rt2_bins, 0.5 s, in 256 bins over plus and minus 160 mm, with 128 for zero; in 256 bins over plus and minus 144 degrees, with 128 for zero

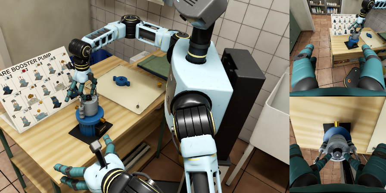R 474 -141 1006, 0 -1 -100, -48 -88 1, 112, tips 18 -92 116, 19 93 115, -19 24 131, -19 -24 131. L 339 335 1182, 59 -68 -43, -73 -68 8, 112, tips 19 66 131, 19 -66 131, -19 -66 131, -19 66 131. Base. Camera 220 686 1670, -1 -78 -62, -100 -4 8

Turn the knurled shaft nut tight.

0 124 143 128 128 128 184 0 128 128 128 128 128 128 128 128 128 128 128 128 128 128 128 128 128 128 0 128 128 128 128 128 128 128 128 128 128 128 128 128 128 128
